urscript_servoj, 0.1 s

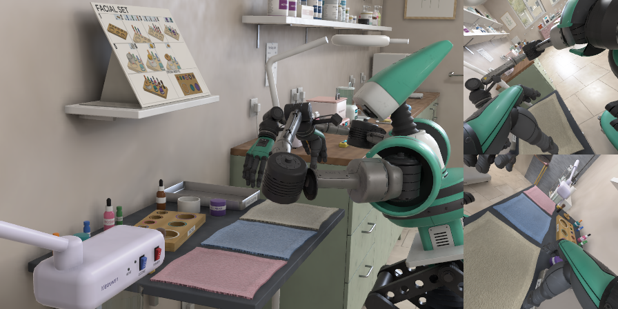R joints 107 52 -77 91 -64 76 132, 563 -146 881, 1 0 -100, 6 100 0, 96, tips 15 -12 123, 21 106 124, 4 106 125, -13 107 122, -28 104 102. L joints 108 41 -66 124 112 -63 -6, 363 -47 966, -6 -18 -98, 2 98 -18, 96, tips 15 12 123, 21 -106 124, 4 -106 125, -13 -107 122, -28 -104 102. Torso joints 112. Base. Camera -70 1785 1343, 35 -92 -18, -93 -36 2
servoj([1.8620, 0.9025, -1.3459, 1.5919, -1.1130, 1.3242, 2.3053]) # right
rq_move(0) # right
set_thumb([0.015, -0.012, 0.123]) # right
set_index([0.021, 0.106, 0.124]) # right
set_middle([0.004, 0.106, 0.125]) # right
set_ring([-0.013, 0.107, 0.122]) # right
set_little([-0.028, 0.104, 0.102]) # right
servoj([1.8887, 0.7206, -1.1548, 2.1626, 1.9505, -1.0910, -0.1007]) # left
rq_move(0) # left
set_thumb([0.015, 0.012, 0.123]) # left
set_index([0.021, -0.106, 0.124]) # left
set_middle([0.004, -0.106, 0.125]) # left
set_ring([-0.013, -0.107, 0.122]) # left
set_little([-0.028, -0.104, 0.102]) # left
set_torso([0.112])
set_base([0.000, 0.000, 0.0000])

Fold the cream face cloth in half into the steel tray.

servoj([1.8597, 0.9023, -1.3468, 1.5914, -1.1134, 1.3224, 2.3041]) # right
servoj([1.9734, 0.6990, -1.2567, 2.1522, 1.9237, -1.1014, -0.0858]) # left
set_base([0.000, 0.000, 0.0002])
